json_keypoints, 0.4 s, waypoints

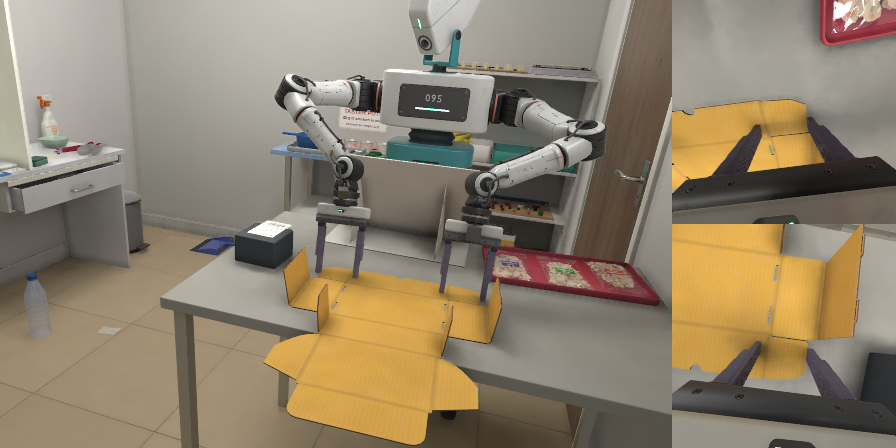R 556 -153 17, 31 3 -95, 2 -100 -3, 85. L 550 157 17, 31 -2 -95, -3 100 -3, 84. Base. Camera 1628 119 531, -91 -24 -33, -28 96 6
{"right": {"points": [519.1, -156.7, 131.2, 555.0, -100.8, 18.3, 556.6, -205.6, 15.6]}, "left": {"points": [513.3, 159.1, 131.4, 548.7, 209.0, 15.8, 551.6, 104.9, 18.7]}, "base": [0.0, 0.0, 0.000]}

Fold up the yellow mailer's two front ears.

{"right": {"points": [518.6, -130.0, 149.9, 554.3, -87.3, 31.7, 556.7, -190.1, 40.4]}, "left": {"points": [513.5, 131.9, 150.0, 549.6, 193.3, 40.7, 551.5, 91.2, 32.1]}}
